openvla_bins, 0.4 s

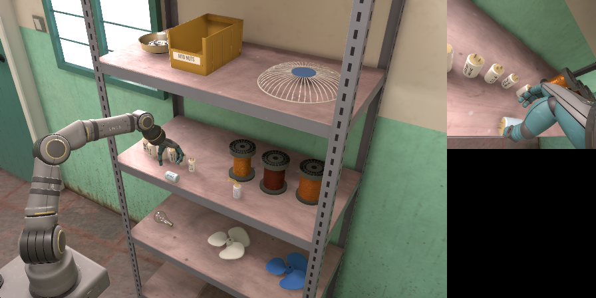R -203 47 1497, -8 88 47, 89 -15 43, 51, tips 13 8 105, 18 71 105, 3 71 106. Camera 937, 0 -83 -55

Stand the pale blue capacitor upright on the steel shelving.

129 132 122 132 85 91 162 128 128 128 128 128 128 128 128 128
